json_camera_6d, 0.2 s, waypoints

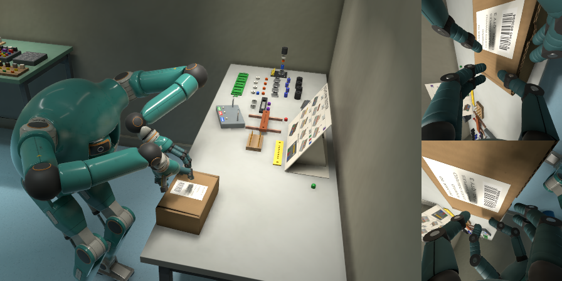R -114 134 1357, 28 40 87, -96 17 23, 77, tips 0 -47 146, 12 47 147, -12 46 147. L -97 101 1393, 69 69 22, -68 52 52, 19, tips 0 19 145, 12 -17 147, -12 -18 146. Base. Camera 943, 3 -85 -53
{"right": {"position": [-0.114, 0.134, 1.357], "rotation": [0.058, 0.903, -0.427, -0.957, 0.171, 0.232], "gripper": 0.077, "thumb": [0.000, -0.047, 0.146], "index": [0.012, 0.047, 0.147], "middle": [-0.012, 0.046, 0.147]}, "left": {"position": [-0.097, 0.101, 1.393], "rotation": [-0.248, 0.508, -0.825, -0.680, 0.516, 0.521], "gripper": 0.019, "thumb": [0.000, 0.019, 0.145], "index": [0.012, -0.017, 0.147], "middle": [-0.012, -0.018, 0.146]}, "base": [0.000, 0.000, 0.000]}

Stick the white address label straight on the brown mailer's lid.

{"right": {"position": [-0.113, 0.140, 1.374], "rotation": [0.031, 0.913, -0.407, -0.956, 0.145, 0.253], "gripper": 0.076, "thumb": [0.000, -0.048, 0.146], "index": [0.012, 0.047, 0.147], "middle": [-0.012, 0.046, 0.147]}, "left": {"position": [-0.097, 0.101, 1.393], "rotation": [-0.247, 0.508, -0.825, -0.680, 0.516, 0.521], "gripper": 0.020, "thumb": [0.000, 0.019, 0.145], "index": [0.012, -0.018, 0.147], "middle": [-0.012, -0.017, 0.147]}, "base": [0.000, 0.000, 0.000]}
